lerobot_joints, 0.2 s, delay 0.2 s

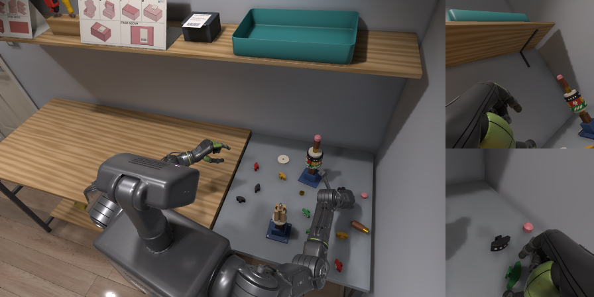R joints 37 15 -20 57 -2 -55 74, 668 -282 788, 29 24 -93, 65 -76 0, 36, tips 15 13 124, 15 83 126, 6 43 74, -10 40 66, -21 39 59. L joints 16 54 -33 106 -4 7 63, 530 181 991, 61 -55 -57, -50 28 -82, 30, tips 15 -15 124, 15 -78 126, 6 -44 74, -10 -40 66, -22 -39 60. Torso joints 460. Base. Camera -127 -337 1889, 55 43 -72, 53 -84 -11
{"right_j1.pos": 37.2, "right_j2.pos": 14.8, "right_j3.pos": -20.5, "right_j4.pos": 57.1, "right_j5.pos": -1.8, "right_j6.pos": -54.7, "right_j7.pos": 73.6, "right_grip.pos": 37, "right_thumb_x.pos": 15.1, "right_thumb_y.pos": 12.5, "right_thumb_z.pos": 124.5, "right_index_x.pos": 14.5, "right_index_y.pos": 83.2, "right_index_z.pos": 125.9, "right_middle_x.pos": 6.4, "right_middle_y.pos": 43.4, "right_middle_z.pos": 74.2, "right_ring_x.pos": -9.6, "right_ring_y.pos": 39.9, "right_ring_z.pos": 65.7, "right_little_x.pos": -21.1, "right_little_y.pos": 39.3, "right_little_z.pos": 59.2, "left_j1.pos": 15.8, "left_j2.pos": 54.1, "left_j3.pos": -32.6, "left_j4.pos": 106.2, "left_j5.pos": -3.7, "left_j6.pos": 7.0, "left_j7.pos": 63.1, "left_grip.pos": 32, "left_thumb_x.pos": 15.2, "left_thumb_y.pos": -15.4, "left_thumb_z.pos": 124.5, "left_index_x.pos": 15.0, "left_index_y.pos": -78.2, "left_index_z.pos": 125.7, "left_middle_x.pos": 6.3, "left_middle_y.pos": -43.6, "left_middle_z.pos": 73.8, "left_ring_x.pos": -9.7, "left_ring_y.pos": -40.4, "left_ring_z.pos": 65.8, "left_little_x.pos": -21.5, "left_little_y.pos": -38.7, "left_little_z.pos": 60.0, "t1.pos": 459.8, "forward.pos": 0.0, "left.pos": 0.0, "turn_left.pos": 0.0}

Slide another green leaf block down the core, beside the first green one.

{"right_j1.pos": 37.2, "right_j2.pos": 14.7, "right_j3.pos": -20.5, "right_j4.pos": 56.4, "right_j5.pos": -2.0, "right_j6.pos": -54.1, "right_j7.pos": 73.7, "right_grip.pos": 35, "right_thumb_x.pos": 15.1, "right_thumb_y.pos": 13.5, "right_thumb_z.pos": 124.5, "right_index_x.pos": 15.3, "right_index_y.pos": 81.2, "right_index_z.pos": 125.7, "right_middle_x.pos": 6.4, "right_middle_y.pos": 43.4, "right_middle_z.pos": 73.1, "right_ring_x.pos": -10.6, "right_ring_y.pos": 39.9, "right_ring_z.pos": 65.7, "right_little_x.pos": -21.1, "right_little_y.pos": 38.3, "right_little_z.pos": 59.2, "left_j1.pos": 15.8, "left_j2.pos": 54.1, "left_j3.pos": -32.5, "left_j4.pos": 106.2, "left_j5.pos": -3.7, "left_j6.pos": 7.0, "left_j7.pos": 63.1, "left_grip.pos": 32, "left_thumb_x.pos": 15.4, "left_thumb_y.pos": -15.5, "left_thumb_z.pos": 124.5, "left_index_x.pos": 14.9, "left_index_y.pos": -78.0, "left_index_z.pos": 125.7, "left_middle_x.pos": 6.3, "left_middle_y.pos": -43.7, "left_middle_z.pos": 73.5, "left_ring_x.pos": -9.8, "left_ring_y.pos": -40.6, "left_ring_z.pos": 65.2, "left_little_x.pos": -21.0, "left_little_y.pos": -39.5, "left_little_z.pos": 60.1, "t1.pos": 459.8, "forward.pos": 0.0, "left.pos": -0.1, "turn_left.pos": 0.0}
